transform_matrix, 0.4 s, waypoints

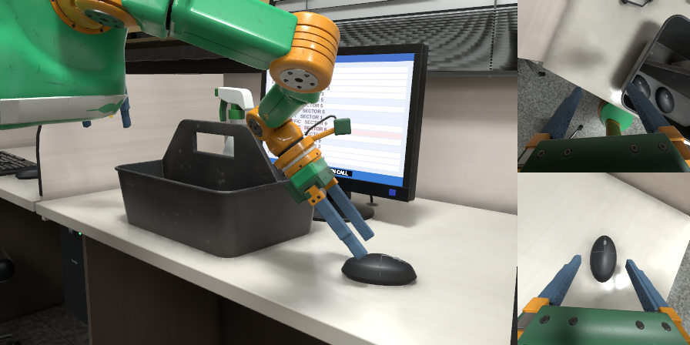R 406 -275 56, 29 -56 -78, -89 -47 0, 80. L 320 313 204, 22 14 -97, 55 -83 0, 80. Camera -232 -710 299, 69 70 -18, 72 -70 -1
right matrix: 0.362 -0.885 0.292 0.406 -0.686 -0.465 -0.559 -0.275 0.631 0.002 -0.776 0.056; gripper: 0.080
left matrix: 0.803 0.554 0.218 0.320 0.536 -0.832 0.142 0.313 0.261 0.003 -0.965 0.204; gripper: 0.080

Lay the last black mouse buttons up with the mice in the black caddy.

right matrix: 0.366 -0.885 0.287 0.416 -0.690 -0.465 -0.555 -0.295 0.625 0.006 -0.781 0.016
left matrix: 0.803 0.555 0.218 0.320 0.536 -0.832 0.143 0.312 0.261 0.002 -0.965 0.204
